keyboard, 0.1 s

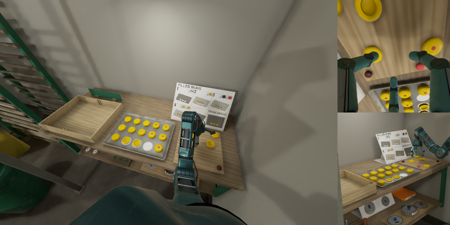R 159 629 397, 0 100 0, -85 0 -53, 73, tips 0 -45 152, 39 22 153, -38 22 153. Base. Head 47 45. Camera 1518, 0 71 71, 100 0 0

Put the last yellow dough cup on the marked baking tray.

> d23 f2 e2 x1
